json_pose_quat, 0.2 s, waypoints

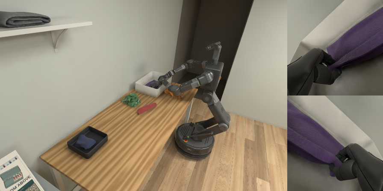R 637 -97 30, 17 0 -98, 98 0 17, 4, tips 21 44 122, 18 64 126, 3 61 125, -12 56 122, -27 57 109. L 637 152 29, 17 0 -99, -99 1 -17, 2, tips 23 -44 122, 19 -63 126, 4 -59 125, -12 -55 122, -28 -56 109. Base. Camera -148 1905 1052, 40 -77 -50, -87 -48 5
{"right": {"position": [0.637, -0.097, 0.030], "rotation": [0.061, 0.705, 0.704, 0.062], "gripper": 0.004, "thumb": [0.021, 0.044, 0.122], "index": [0.018, 0.064, 0.126], "middle": [0.003, 0.061, 0.125], "ring": [-0.012, 0.056, 0.122], "little": [-0.027, 0.057, 0.109]}, "left": {"position": [0.637, 0.152, 0.029], "rotation": [0.060, -0.702, 0.707, -0.060], "gripper": 0.002, "thumb": [0.023, -0.044, 0.122], "index": [0.019, -0.063, 0.126], "middle": [0.004, -0.059, 0.125], "ring": [-0.012, -0.055, 0.122], "little": [-0.028, -0.056, 0.109]}, "base": [0.000, 0.000, 0.000]}

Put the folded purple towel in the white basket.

{"right": {"rotation": [0.057, 0.706, 0.704, 0.060], "gripper": 0.000, "thumb": [0.017, 0.057, 0.116], "index": [0.020, 0.049, 0.121], "middle": [0.004, 0.056, 0.123], "little": [-0.027, 0.059, 0.109]}, "left": {"rotation": [0.058, -0.703, 0.707, -0.057], "gripper": 0.001, "thumb": [0.015, -0.036, 0.124], "index": [0.021, -0.059, 0.125], "middle": [0.004, -0.060, 0.125], "ring": [-0.012, -0.061, 0.122], "little": [-0.028, -0.063, 0.109]}}
